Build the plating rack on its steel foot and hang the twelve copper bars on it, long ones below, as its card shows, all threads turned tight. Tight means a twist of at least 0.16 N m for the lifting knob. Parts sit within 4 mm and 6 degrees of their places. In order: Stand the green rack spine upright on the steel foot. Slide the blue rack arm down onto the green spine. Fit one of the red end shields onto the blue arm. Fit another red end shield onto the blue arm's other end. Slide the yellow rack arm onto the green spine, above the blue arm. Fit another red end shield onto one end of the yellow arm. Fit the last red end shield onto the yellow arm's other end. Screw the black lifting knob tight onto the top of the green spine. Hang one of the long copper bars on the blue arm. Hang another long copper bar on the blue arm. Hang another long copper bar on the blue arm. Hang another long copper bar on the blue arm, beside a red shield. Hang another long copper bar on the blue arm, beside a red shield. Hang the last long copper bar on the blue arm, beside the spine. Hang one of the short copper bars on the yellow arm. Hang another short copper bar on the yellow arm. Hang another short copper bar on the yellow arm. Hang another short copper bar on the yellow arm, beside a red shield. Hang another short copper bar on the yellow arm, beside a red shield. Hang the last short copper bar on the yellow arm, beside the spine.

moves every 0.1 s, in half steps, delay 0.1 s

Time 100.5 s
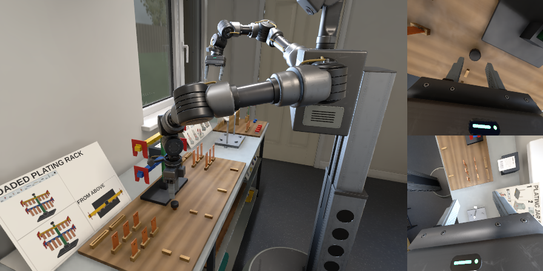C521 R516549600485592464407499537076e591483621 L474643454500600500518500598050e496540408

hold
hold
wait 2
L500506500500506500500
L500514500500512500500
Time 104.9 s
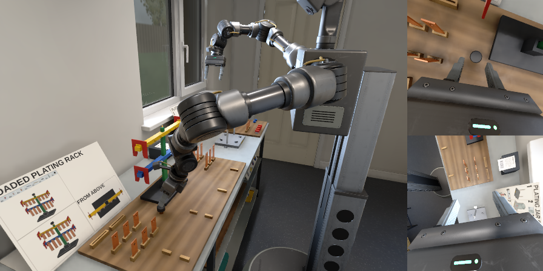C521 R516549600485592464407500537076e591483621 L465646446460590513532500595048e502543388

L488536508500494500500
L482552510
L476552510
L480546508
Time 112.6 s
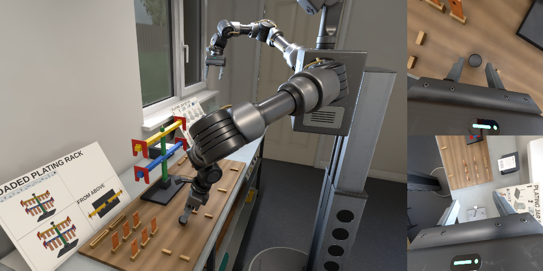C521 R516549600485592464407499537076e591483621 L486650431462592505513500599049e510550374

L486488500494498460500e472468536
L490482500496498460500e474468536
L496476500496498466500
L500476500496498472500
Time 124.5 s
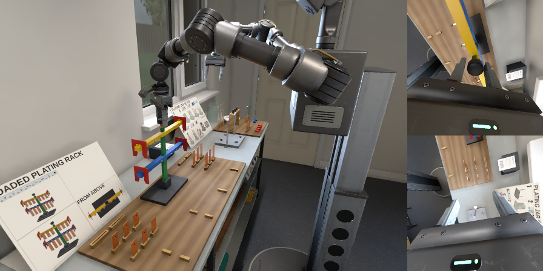C521 R516549600485592464407500537076e591483621 L460581489500600500442500582041e504493446

L500500498500436500500
L500500500500406500500
L500500500500388500500
L500500500500380500500
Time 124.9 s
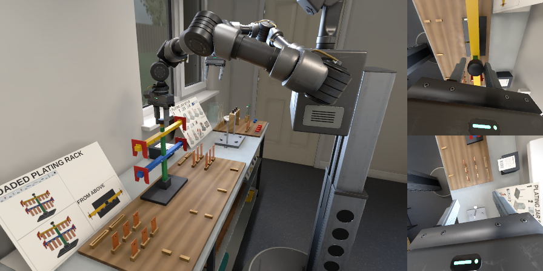C521 R516549600485592464407499537076e591483621 L460581489500600500416500554041e503495445

L500500500500378500500e494518496
L500500500500378500500
L500500500500378500500e498506498
L500500500500378500500e500498498
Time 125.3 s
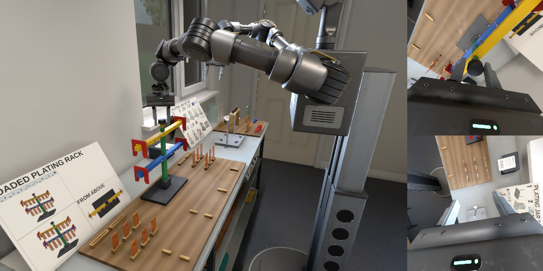C521 R516549600485592464407500537076e591483621 L460581489500600500403500475041e501499444

L500500500500378500500e502494500
L502500500500378500500e500500500
L502498500500380500500e500500498
L500498498500378500500e500498500
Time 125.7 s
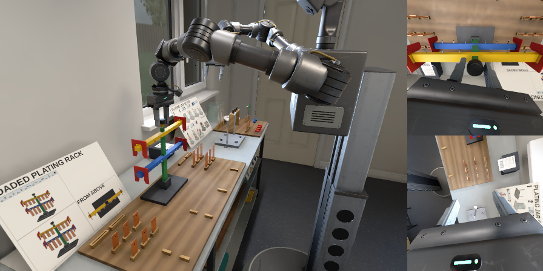C521 R516549600485592464407500537076e591483621 L460582489500600500452500412041e501499444

L500500500500378500500e500498500
L500500500500378500500e500500502
L502500500500378500500e500500500
L502500498500378500500e500498500
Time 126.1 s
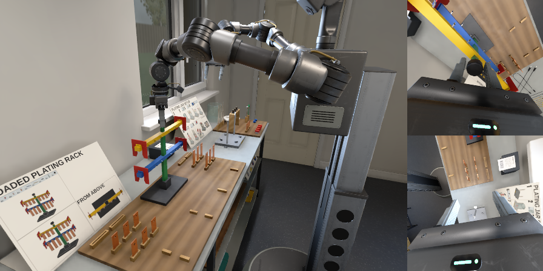C521 R516549600485592464407499537076e591483621 L460581489500600500532500405041e501499444

L500498498500378500500e500498500
L500498500500380500500e500500502
L500500500500378500500e500502502
L500500500500378500500e500500502
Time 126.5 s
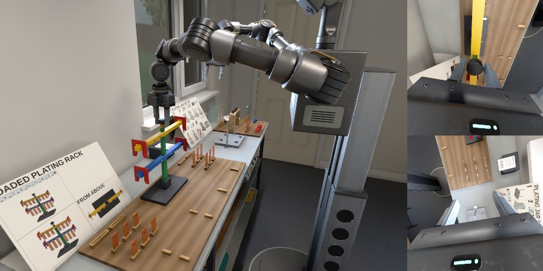C521 R516549600485592464407499537076e591483621 L460581489500600500591500458041e501499444

L500500500500378500500e500502500
L500500500500378500500e500502500
L500500500500378500500e502498500
L500500500500378500500e500502500
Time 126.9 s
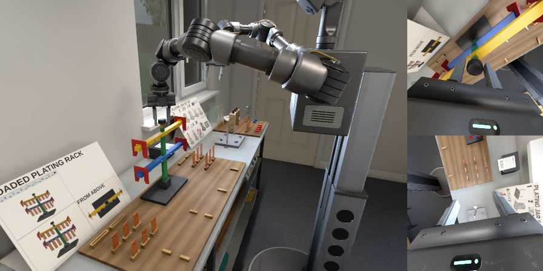C521 R516549600485592464407500537076e591483621 L460581489500600500592500538041e501499444

L502500500502378500500e498502498
L502500500502378500500e496506498
L500500498500390500500e498504498
L500500498500412498500
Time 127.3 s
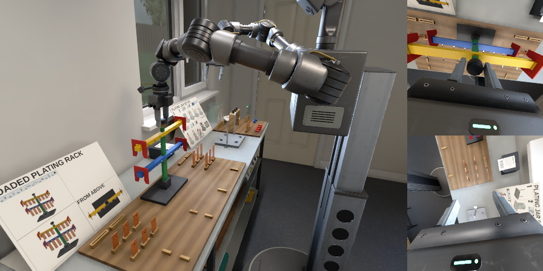C521 R516549600485592464407500537076e591483621 L460581489500600500535500594041e501499444

L500500500500442498500
L500500500500472500500
hold
hold
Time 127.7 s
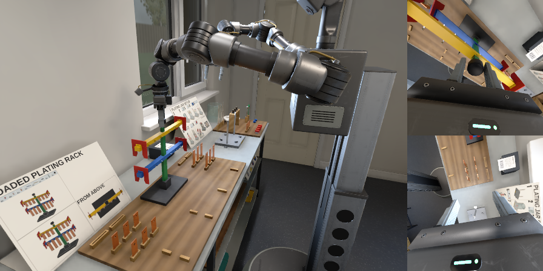C521 R516549600485592464407500537076e591483621 L460581489500600500491500600041e500501444

hold
L500500500500500500460
L500500500
hold
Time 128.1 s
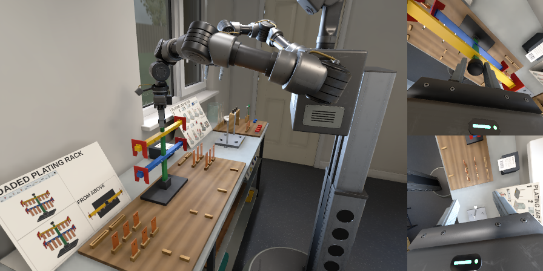C521 R516549600485592464407499537076e591483621 L460581489500600500491500600033e500501444

hold
L500500498500512500500
L500500498500534500500
L500500500500564500500
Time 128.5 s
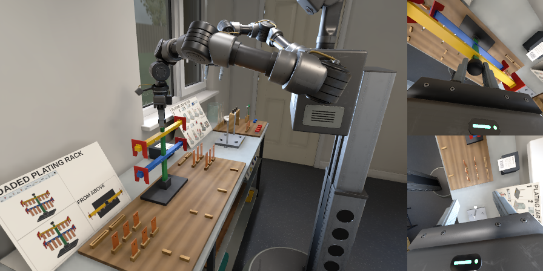C521 R516549600485592464407500537076e591483621 L460581489500600500496500600032e500501444

L500500500500594500500e510474502
L500500500500612500500
L502500500500620500500
L500500500500622500500
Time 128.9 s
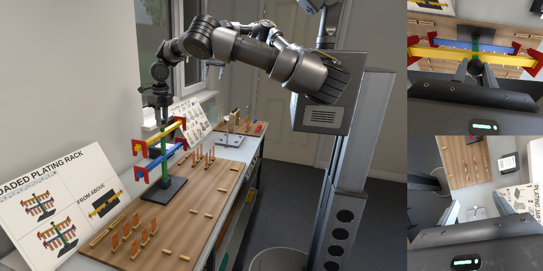C521 R516549600485592464407499537076e591483621 L460581489500600500556500583032e502497445

L500500500500622500500e502494500
L500500500500620500500
L500500500500622500500e498504496
L500500500500622500500e498506498
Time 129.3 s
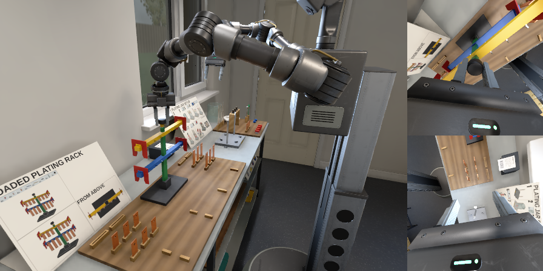C521 R516549600485592464407500537076e591483621 L459581489500600500599500515032e503495445

L502500500500622500500e498504498
L502500500500622500500e498502500
L502500500500620500500
L500500498500622498500e500500502
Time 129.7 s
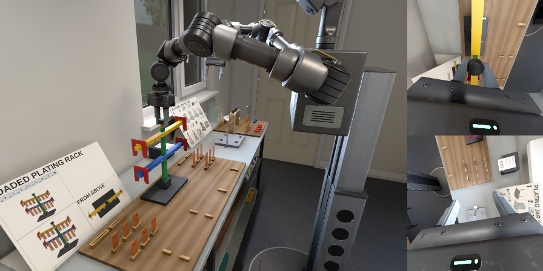C521 R516549600485592464407500537076e591483621 L460581489499600500578501438032e502495445

L500500500500622500500e500502502
L500500500500622500500e500502500
L502500500500620500500e498506502
L502500498500622500500
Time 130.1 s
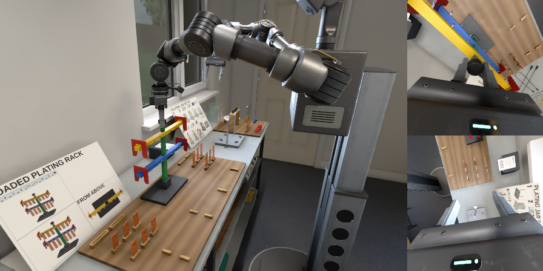C521 R516549600485592464407500537076e591483621 L459582489500600500508500400032e503495445

L500500498500620500500e500500500
L500502498500622500500e500500500
L500502500500622500500e498506500
L500502500500622500500e500502500
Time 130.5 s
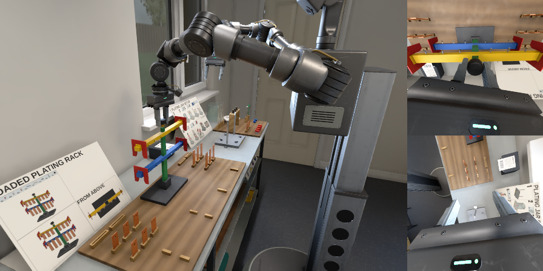C521 R516549600485592464407499537076e591483621 L460582489500600500433500426032e502495445

L500502500500622500500e500502500
L500502500500622500500e500500500
L500502500500622500500e500502498
L500502498500622500500e498504498
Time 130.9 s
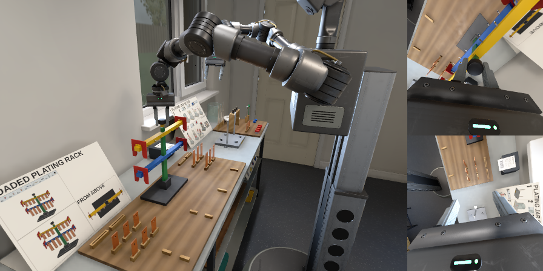C521 R516549600485592464407499537076e591483621 L460582489500600500400500499032e502495445

L500502498500622500500
L500502498500610500500
L500502500500588500500
L500502500500558500500
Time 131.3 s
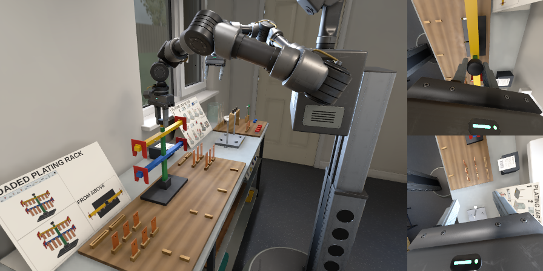C521 R516549600485592464407499537076e591483621 L460582489500600500428500569032e503494445

L500502498500528500500
hold
hold
L498502498500498500510
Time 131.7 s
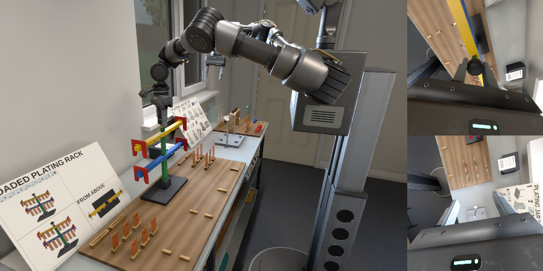C521 R516549600485592464407499537076e591483621 L460582489500600500442500582032e504492446

L498502500500498500509
hold
L500500500
L500498498500496500500
L500498498500478500500
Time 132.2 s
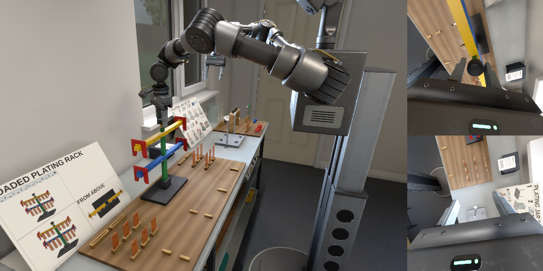C521 R516549600485592464407500537076e591483621 L460582489500600500442500581041e504492446

L500500500500452500500
L502500500500420500500
L500500500500396500500
L500500500500386500500
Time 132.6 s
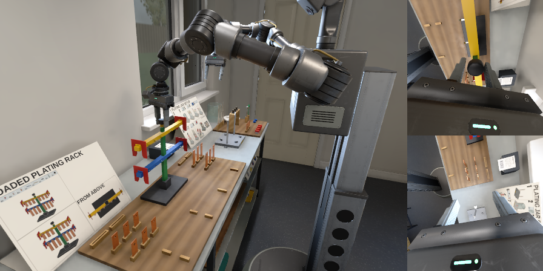C521 R516549600485592464407499537076e591483621 L460582489500600500421500561041e503494445

L500500500500382500500
L500500500500380500500
L500500498500382500500e496512498
L500500498500382500500e500500498
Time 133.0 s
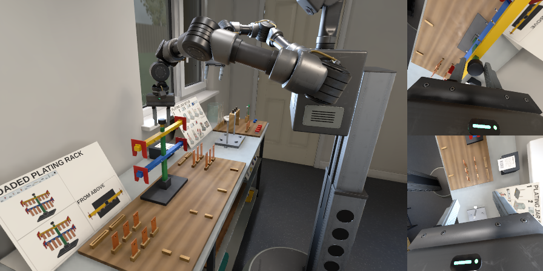C521 R516549600485592464407500537076e591483621 L460582489500600500401500487041e501499444

L500498500500382500500e502494500
L502498500500380500500e500498500
L502500500500382500500e498504500
L500500500500382500500e500502500
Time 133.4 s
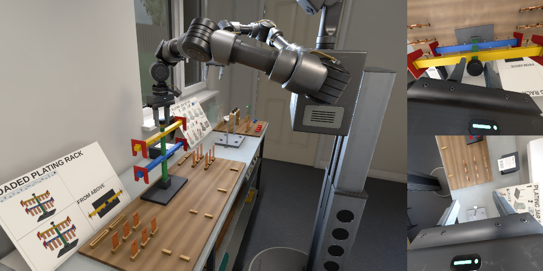C521 R516549600485592464407499537076e591483621 L460582489500600500441500419041e501499444

L500500500500380500500e502496500
L500500500500380500500e502496500
L502500500500382500500
L500500500500382500500e500500500
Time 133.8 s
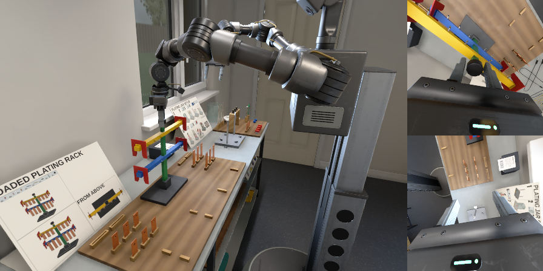C521 R516549600485592464407500537076e591483621 L460582489500600500517500402041e501499444

L500500498500380500500e500498500
L500500498500382500500e500498502
L502500500500380500500e500502500
L500498500500380500500e502496502
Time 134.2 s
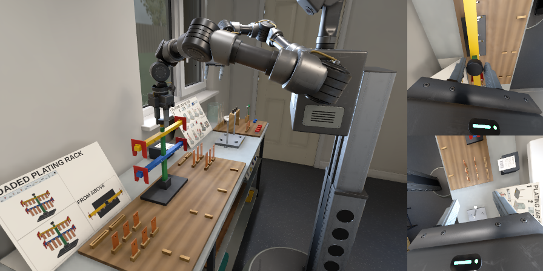C521 R516549600485592464407500537076e591483621 L460582489500600500583500444041e501499444

L500498500500382500500e502496502
L500498500500382500500
L500500500500380500500e500502500
L500500498500380500500e500498498
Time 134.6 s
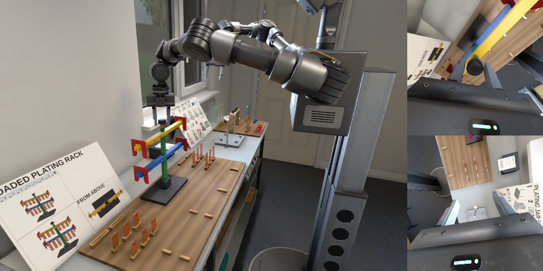C521 R516549600485592464407499537076e591483621 L460582489500600500598500520041e501499444

L500500498500384500500e500498498
L502500500502404500500e498500498
L500500500502426500500
L500500500500460500500
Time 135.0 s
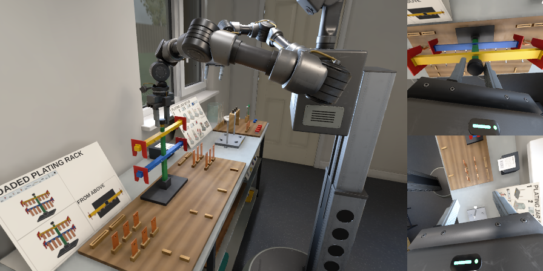C521 R516549600485592464407500537076e591483621 L460582489500600500557500582041e501499444

L500500500500484500500
hold
hold
L502500500500500498460
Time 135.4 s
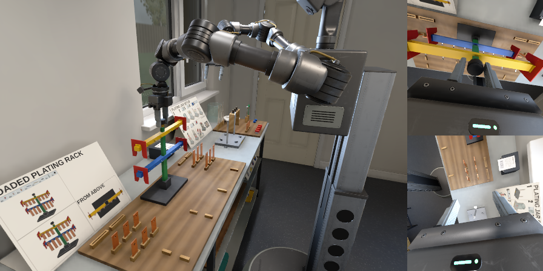C521 R516549600485592464407500537076e591483621 L459582489500600500541500591041e501500444

hold
L500500498500500500500
hold
L500500498500504500500
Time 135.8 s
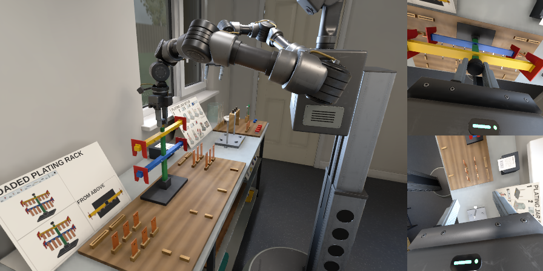C521 R516549600485592464407500537076e591483621 L460582489500600500541500591032e501500444

L500500500500524500500e504490504
L500500500500548500500
L500500500500578502500
L500500500500602502500
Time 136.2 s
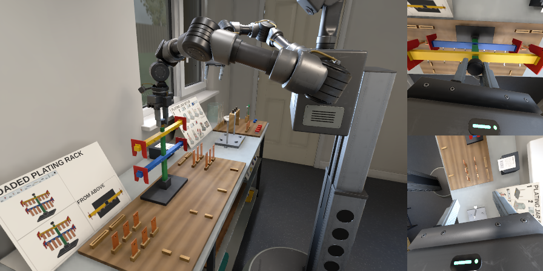C521 R516549600485592464407499537076e591483621 L460582489500600500559500581032e501499444

L500500500500618500500
L500500500500618500500e504490504
L500500500500618500500
L500500500500620500500e500502500
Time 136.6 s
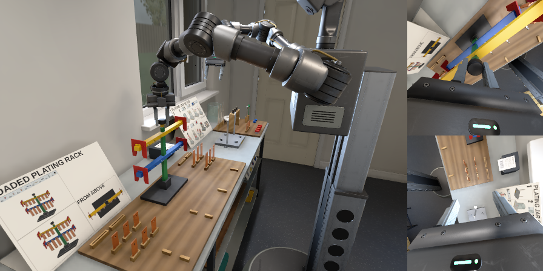C521 R516549600485592464407499537076e591483621 L460582489500600500599500517032e502495445

L500500500500620500500
L500500500500620500500e500502498
L502500500500622500500e498504498
L502500500500620500500e498506496
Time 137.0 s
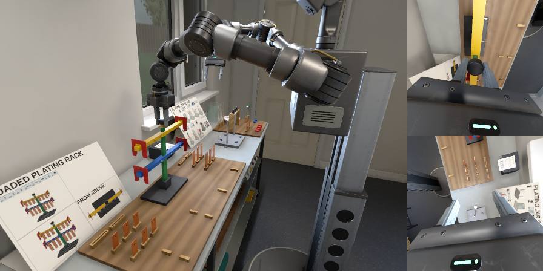C521 R516549600485592464407499537076e591483621 L460582489500600500580500440032e503495445

L500500500500620500500e500502498
L500500500500620500500e500500498
L502500500500620500500e500500498
L502500500500620500500
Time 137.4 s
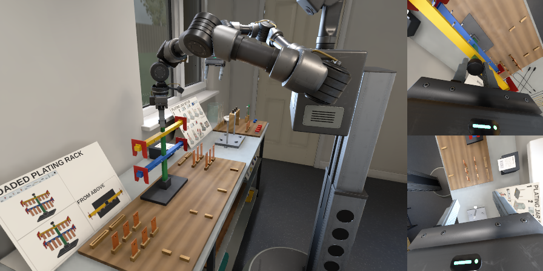C521 R516549600485592464407499537076e591483621 L459582489500600500512500401032e502496445

L500500500500622500500e502496498
L500500500500620500500e498504498
L500500498500618498500e498506496
L500500498500620498500e500500500
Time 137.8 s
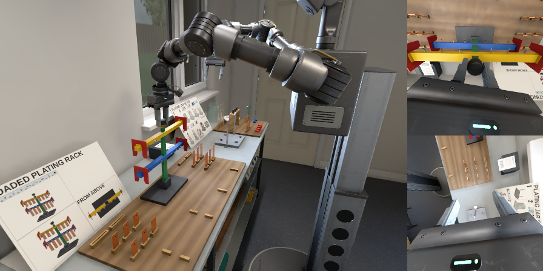C521 R516549600485592464407499537076e591483621 L460582489499600500436500423032e503495445

L502500500500622500500e500498500
L502502500500620500500e498504498
L500502498500620498500e500504498
L500502498500620498500e498506500
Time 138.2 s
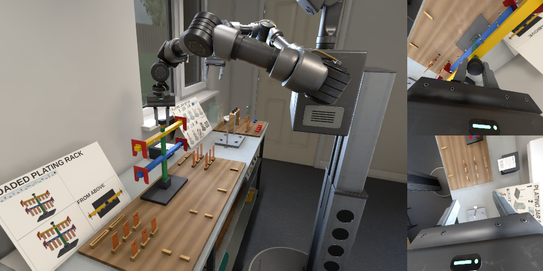C521 R516549600485592464407500537076e591483621 L460582489499600500400499493032e502495445

L500502500500620498500
L500502500500616498500
L502502498500598500500
L502502498500572500500
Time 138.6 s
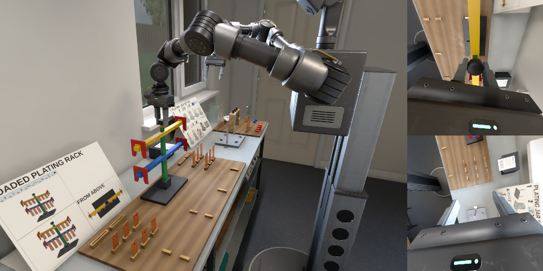C521 R516549600485592464407499537076e591483621 L459582489500600500425500566032e503494446

L500500498500540500500
hold
hold
hold
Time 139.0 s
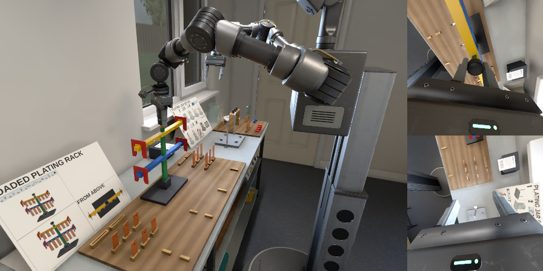C521 R516549600485592464407500537076e591483621 L460582489500600501444499583032e504492446

hold
L500500498500500500510
L500500498500500500509
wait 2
L500500500
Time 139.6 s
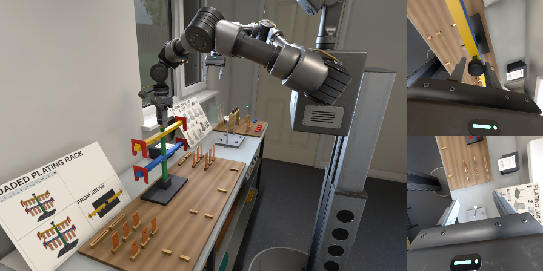C521 R516549600485592464407500537076e591483621 L460582489500600501444499583041e504492445

hold
L500500500500488500500
L500500500500468500500
L500500500500438500500
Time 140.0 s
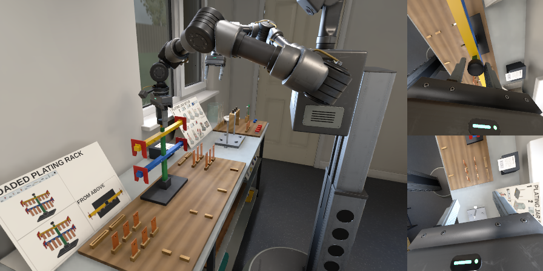C521 R516549600485592464407499537076e591483621 L460582489500600500440499580041e504492446

L500500500500408498500
L500500500500388498500
L500500500500382500500
L502502500498382500500
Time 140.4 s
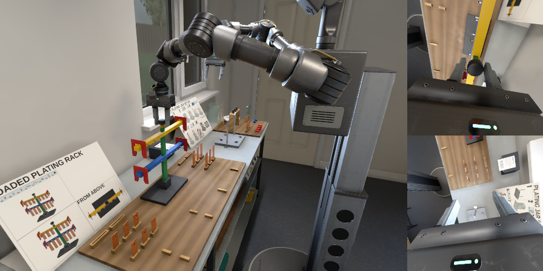C521 R516549600485592464407499537076e591483621 L459582489500600501404500529041e502496445

L502500498500382500500
L502500498500380500500e494514498
L500498498500382500500e498504500
L500500500500380500500e502496504
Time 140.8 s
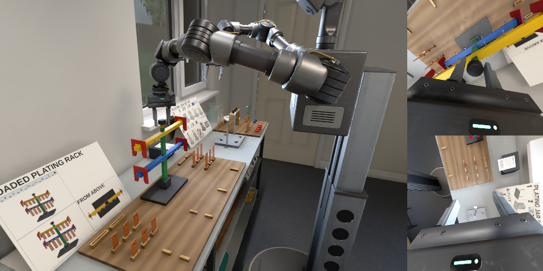C521 R516549600485592464407500537076e591483621 L460582489500600500412500452041e501500444

L500500502500380500500e502496502
L500500502500382500500e502496502
L500500500500380500500e500500502
L500500498500380500500e500500500
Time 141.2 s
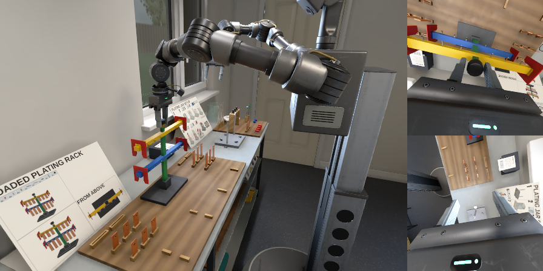C521 R516549600485592464407499537076e591483621 L460582489500600500474500403041e501499444

L500500498500380500500e500498500
L502498500500382500500
L502498500500380500500e500500500
L500500500500380500500e502496500
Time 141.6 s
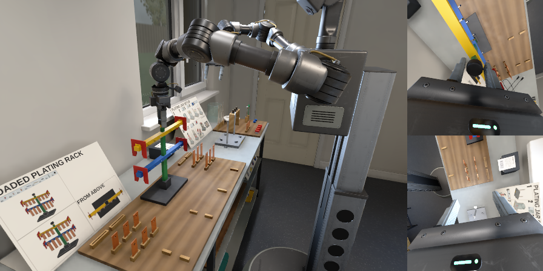C521 R516549600485592464407499537076e591483621 L460582489500600500551500414041e501500444

L500500500500380500500e502496502
L500500500500382500500e500502500
L500500498500382500500e500500500
L500500498500382500500e500498500
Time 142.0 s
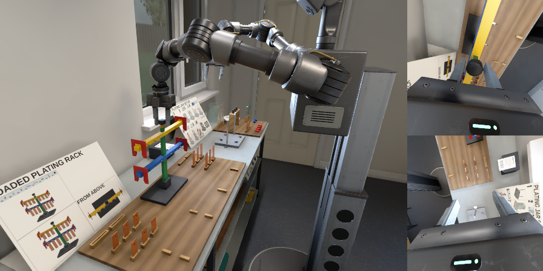C521 R516549600485592464407500537076e591483621 L460582489500600500598500478041e501499444

L500500500500380500500e500502500
L502500500500380500500e500502500
L502500500500380500500e500502500
L500498500502394500500e498502498
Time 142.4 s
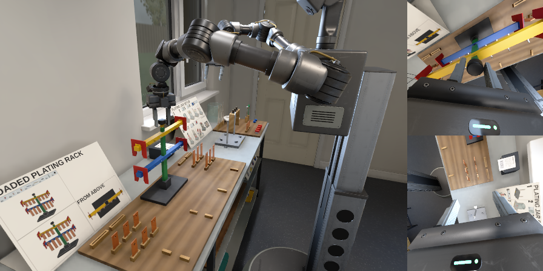C521 R516549600485592464407500537076e591483621 L460582489500600500583500555041e501500444

L500500500502414500500e500496500
L500500498500444500500
L500500498500474500500
hold
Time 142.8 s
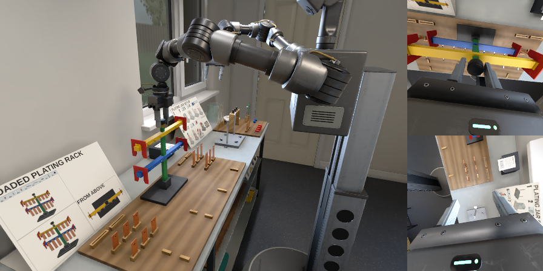C521 R516549600485592464407499537076e591483621 L460582489500600500545500589041e501499444

L500500500
hold
L500500500500500500460
hold
hold
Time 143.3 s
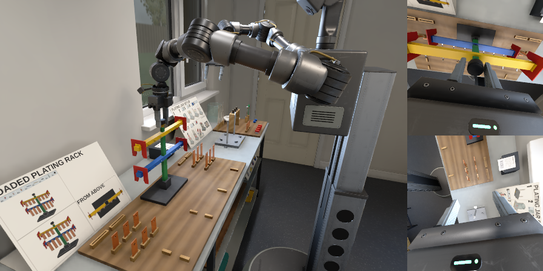C521 R516549600485592464407500537076e591483621 L459582489500600500544500590037e501499444

hold
L502500500500504500500
L502500500500524500500
L500500498500548500500
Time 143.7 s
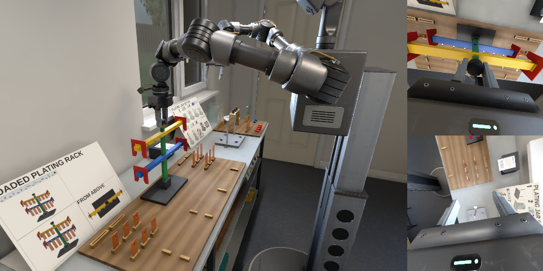C521 R516549600485592464407500537076e591483621 L460582489500600500544500590032e501499444

L500500500500578500500e508480506
L500500500500602500500
L500500500500616500500e506484506
L500500500500620500500e502494502
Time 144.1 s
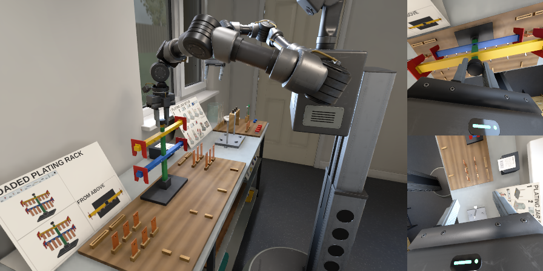C521 R516549600485592464407500537076e591483621 L460582489500600500580500560032e502496445

L500500500500618500500e500500502
L502500500500620500500e500500502
L502500500500620500500e500500502
L502500500500622500500e500500500
